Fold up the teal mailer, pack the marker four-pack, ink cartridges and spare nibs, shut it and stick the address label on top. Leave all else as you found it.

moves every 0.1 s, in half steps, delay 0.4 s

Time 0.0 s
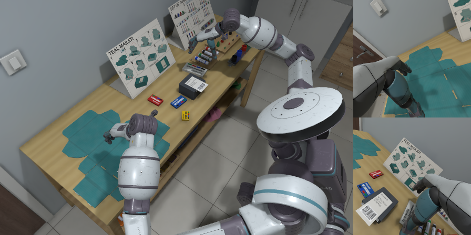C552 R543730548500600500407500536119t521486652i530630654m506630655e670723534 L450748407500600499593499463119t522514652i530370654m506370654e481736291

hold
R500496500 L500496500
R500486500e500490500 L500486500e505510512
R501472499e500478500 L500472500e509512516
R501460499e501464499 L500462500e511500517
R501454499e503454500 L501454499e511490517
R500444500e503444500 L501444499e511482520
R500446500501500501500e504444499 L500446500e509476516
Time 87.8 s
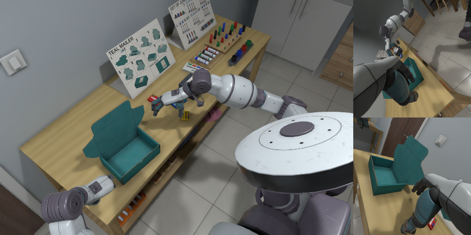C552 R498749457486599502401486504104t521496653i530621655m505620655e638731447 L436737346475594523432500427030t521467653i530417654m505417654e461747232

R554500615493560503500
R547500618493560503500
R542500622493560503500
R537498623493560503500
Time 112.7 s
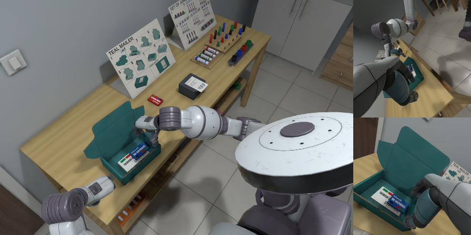C552 R477750423500600500417500556073t521511653i530605655m506605654e601749438 L436737345475594524432500427030t521467653i530417654m505417654e462747232

R586494604498468499500
R586494604500468500500
R586498604500468500500
R581506601500468500500
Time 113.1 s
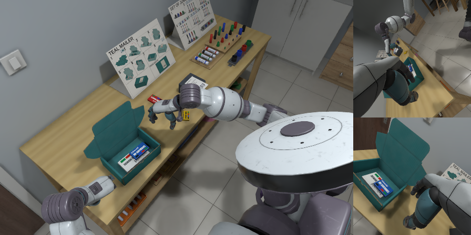C552 R494749445500600500406500535074t521511653i530605655m506605654e628735447 L437737345475594524432500427030t521467653i530417654m505417654e462747232

R562540578498476499500
R540576550498486499500
R519594523
R505588508
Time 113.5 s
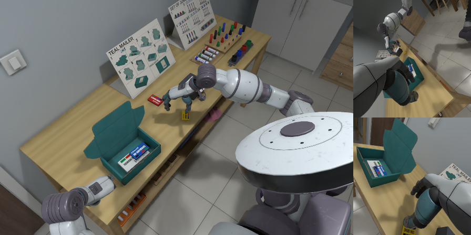C552 R512748467500600500401500512074t521511653i530605655m506605654e649719450 L437737345475594524432500427030t521467653i530417654m505417654e462747232

R500572500503500499500
R501554498
R500530500
R499512497
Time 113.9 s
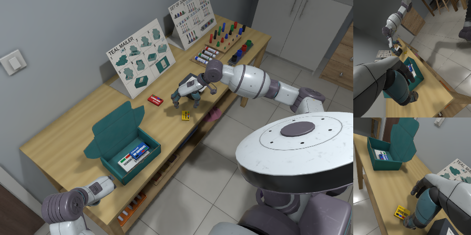C552 R519760477500600499400500503074t521511653i530605655m506605654e653719448 L437737346475594524432500427030t521467653i530417654m505417654e462747232

hold
hold
R500502500t500502500i500499500m500498500
R502506501500502500500t500504500m500499500
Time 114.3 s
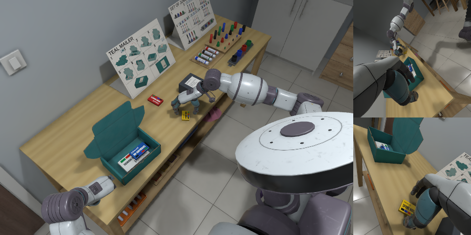C552 R519773477500600500400500503074t521511653i530605655m506605654e653724445 L437737345475594523432500427030t521467653i530417654m505417654e462747232

R502510501500504500500t500502500
R502510501500504500500t500502500i500497500m500497500
R502510501t500503500i500498500m500499500
R502510501500502500500t500501500i500499500m500499500
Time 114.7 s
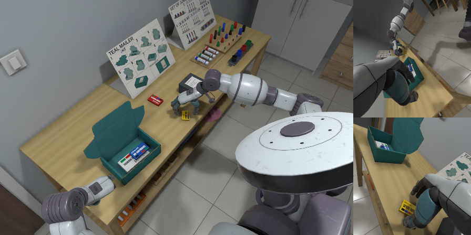C552 R519773476500600500400500503073t521512653i530605655m506604654e653724445 L437737345475594523432500427030t521467653i530417654m505417654e462747232

R502512501t500503500i500497500m500496500
R502512501500502500500t500504500i500495500m500495500
R500512500t500504500m500495500
R500512500t500504500i500495500m500495500
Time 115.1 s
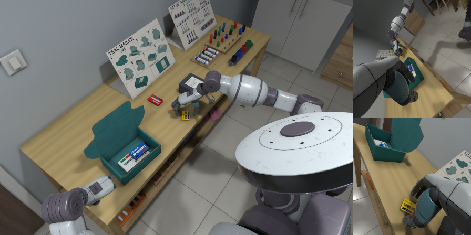C552 R520775477500600500400500505068t521515653i530603655m506603654e654725444 L437737345475594523432500427030t521467653i530417654m505417654e462747232

R500512500t500504500i500495500m500496500
R500512500t500499500i500499500m500499500
Rt500504500i500497500m500499500
Rt500501500i500499500m500499500
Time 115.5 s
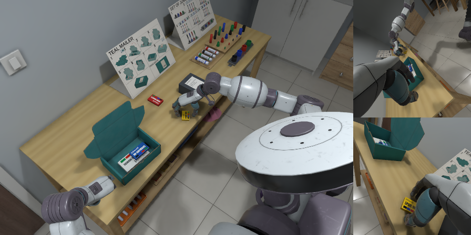C552 R520777477500600500400500506059t522518653i530598655m506598654e654726444 L437737345475594523432500427030t521467653i530417654m505417654e462747232

Ri500498500m500499500
Rt500505499i500495499m500497499
Rt500501500i500498500m500499500
Rt500504500i500496500m500496500
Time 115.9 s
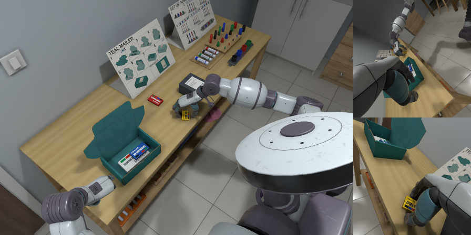C552 R520779477500600500400500506055t522520653i530595655m506595654e654726443 L437737345475594523432500427030t521467653i530417654m505417654e462747232

Rt500503500i500496500m500496500
Rt500504500i500495500m500496500
Rt500504500i500495500m500496500
Rt500499500i500499500m500496500
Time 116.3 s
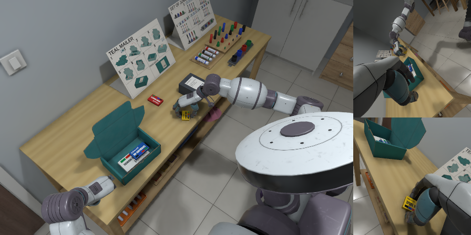C552 R520779477500600500400500506048t522524653i530591654m506593654e654726443 L437737345475594523432500427030t521467653i530417654m505417654e462747232

Rt499500500m500501500
Rt500506499i500496499m500500499
Rt501512498i500493498m500498499
Rt501515497i500491498m500496499
Rm500496499
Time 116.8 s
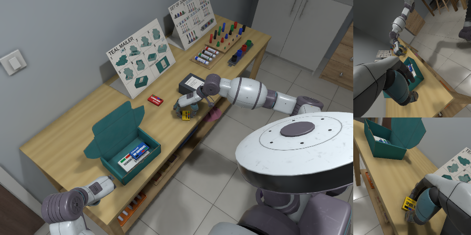C552 R520779477500600500400500506041t522526653i530586655m506587654e654726443 L437737345475594523432500427030t521467653i530417654m505417654e462747232

Ri500491498m500496499
hold
hold
R500476500
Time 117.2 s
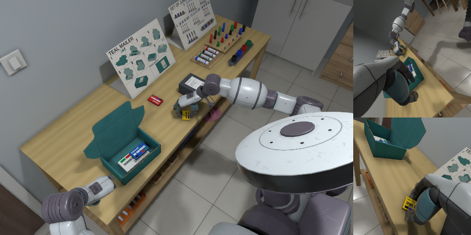C552 R520779477500600500400500506038t522528653i530585654m506588654e654726443 L437737345475594523432500427030t521467653i530417654m505417654e462747232

R500450500
R500422500
R498408496
R488402485500502500500
R477412469498506499500
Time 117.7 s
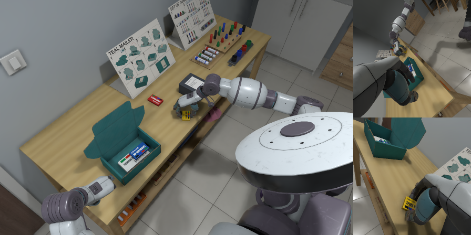C552 R520778477500600500400500506038t522529653i530586654m506588654e654726444 L437737346475594523432500427030t521467653i530417654m505417654e462747232

R454440441498514499500
R434466417500520500500
R422486401500522500500e423566495
R420490397499522502500
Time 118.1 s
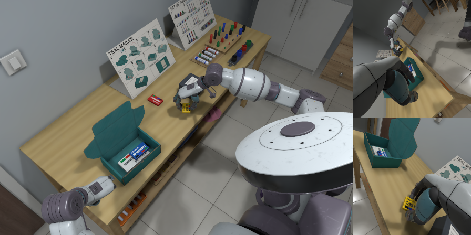C552 R518757475500600501400500507038t521529653i530586654m506588654e653718449 L437737346475594523432500427030t521467653i530417654m505417654e462747232

R420494397499524502500
R419492399500524500500
R419494399500522500500
R420494397502522501500
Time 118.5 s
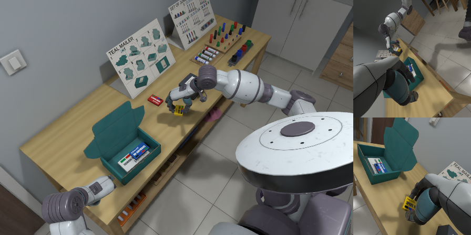C552 R505751457500600500402500521038t521529653i530586654m506588654e638730448 L437737345475594523432500427030t521467653i530417654m505417654e462747232

R422494398502522501500
R422492398500522500500
R421494400500524500500
R419494399500524500500
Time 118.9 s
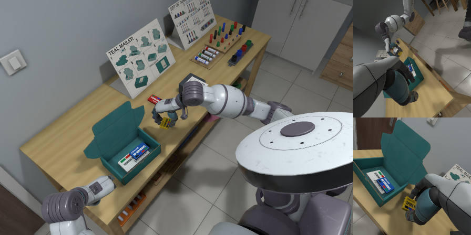C552 R491749438500600500407500536038t521529653i530586654m506588654e620740445 L437737346475594523432500427030t521467653i530417654m505417654e462747232

R420494397500522500500t502513498e367522445
R420496401500520500500e374514442
R422506429500518500500e396508448
R425514458500514500500e420502458
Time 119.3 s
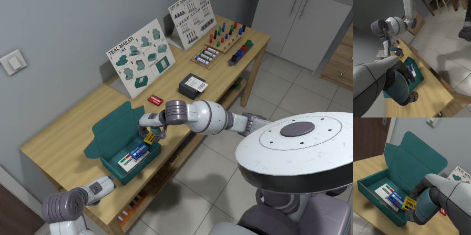C552 R475748416500600500414500551038t521529653i530586654m506588654e593750436 L437737346475594523432500427030t521467653i530417654m505417654e462747232

R441520497502508501500
R461522518
R483516520
R495504509499500502500
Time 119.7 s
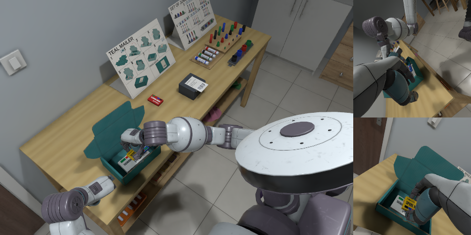C552 R458748397500600500423501564038t522529653i530586654m506588654e567754424 L436737345475594523432500427030t521467653i530417654m505417654e462747232

hold
R500500500
R499504502
R496520507
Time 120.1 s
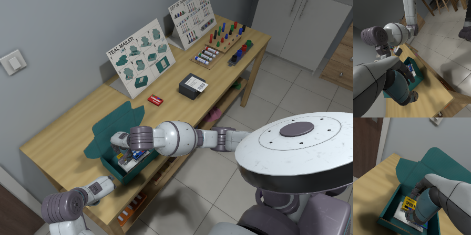C552 R449751397500600500425500567038t522529653i530586654m506587654e561753421 L437737346475594523432500427030t521467653i530417654m505417654e462747232

R492540509
R489560510
R489568510e524514496
R491566506
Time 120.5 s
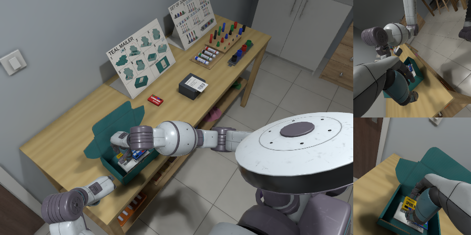C552 R449752397500600500425500567038t522529653i530586654m506587654e561754421 L436737345475594523432500427030t521467653i530417654m505417654e462747232

R498558503
R500546500
R500534500t501510498i499493498
R501520498t500503500i500498500m500499500
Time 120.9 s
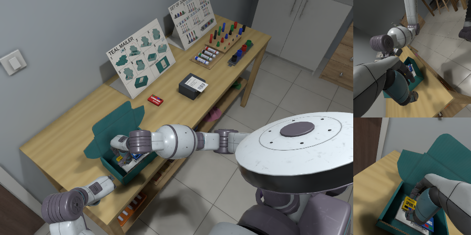C552 R446764400500600500425500567038t522529653i530586654m506587654e566757419 L437737345475594523432500427030t521467653i530417654m505417654e462747232

Rt500499500i500501500m500501500
hold
Rt500499500i500501500m500501500
Ri500501500m500501500
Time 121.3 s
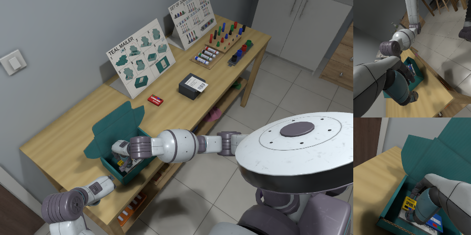C552 R446773400500600500426500567038t522529653i530586654m506587654e569759418 L437737345475594523432500427030t521467653i530417654m505417654e462747232

Rt500497500i500503500m500503500
Rt500495500i500506500m500505500
hold
hold
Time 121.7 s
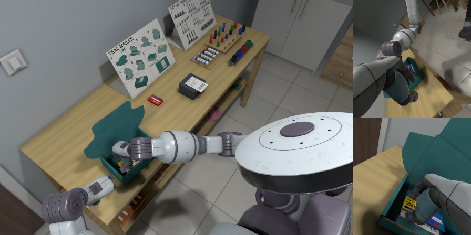C552 R446774400500600500426500567042t522526653i530588654m506589654e570759418 L437737345475594523432500427030t521467653i530417654m505417654e462747232

hold
hold
hold
hold
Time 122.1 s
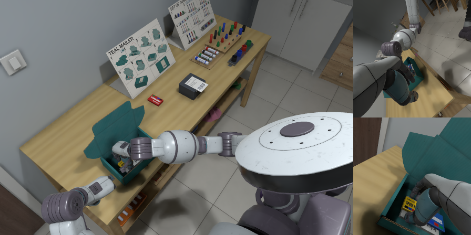C552 R446774400500600500426500567051t522522653i530593654m506594654e570759418 L437737345475594523432500427030t521467653i530417654m505417654e462747232

R500476500
R501448498
R509422489e474480515
R523416481500498500500e478478517
R541416487503490499500
R554428500506478499500
R566450526510460499500
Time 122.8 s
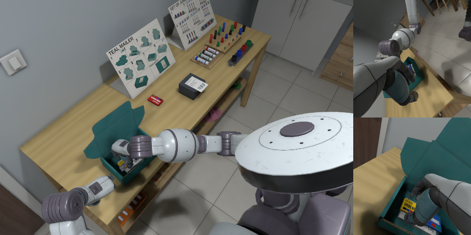C552 R446767399500600500425500567052t522522653i530594654m506594654e566757419 L436737346475594523432500427030t521467653i530417654m505417654e462747232

R572468551513444498500t499500500
R574478567515436498500
R575478569515434498500e632438588
R576480568514434499500e639428580
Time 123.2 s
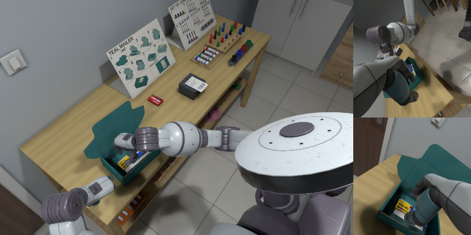C552 R455750398499600503419497558052t522522653i530594654m506594654e571753427 L436737345475594524432500427030t521467653i530417654m505417654e462747232

R578480569514436499500
R577482570514436499500
R577480570514436499500
R577482573514436499500
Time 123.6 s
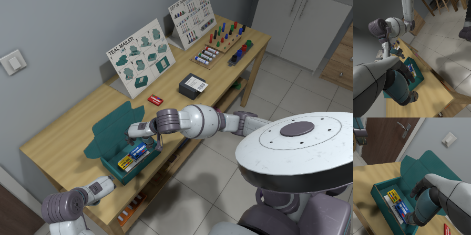C552 R468746410497599513403494522052t521521653i530594654m506594654e590745441 L437737346475594524432500427030t521467653i530417654m505417654e462747232

R575482572514436499500
R572482570513438498500
R565482563512444500500
R551486550509456501500
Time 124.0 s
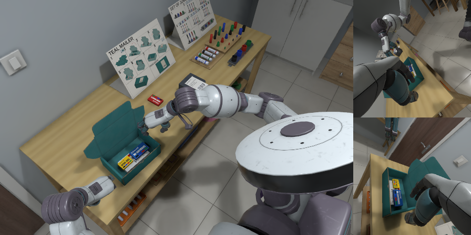C552 R483741425488597521403494475052t521521653i530594654m506594654e616728454 L437737345475594524432500427030t521467653i530417654m505417654e462747232

R536490536506470499500
R518496520502484497500
hold
R499502502500500500500
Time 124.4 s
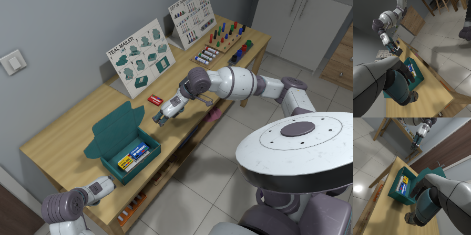C552 R498737440476594523426498432052t521521653i530594654m506594654e638708459 L437737345475594524432500427030t521467653i530417654m505417654e462747232

hold
hold
hold
hold
